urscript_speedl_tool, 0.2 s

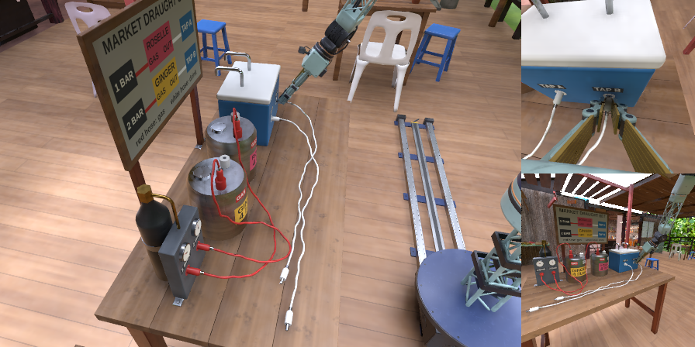R 113 740 1294, -58 81 -4, 18 17 97, 16. Camera 851, 1 68 73, 100 -1 0

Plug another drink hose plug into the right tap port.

speedl(in_tool([0.017, 0.001, 0.011, -0.02, 0.09, 0.01]), a=5)
rq_move(254)
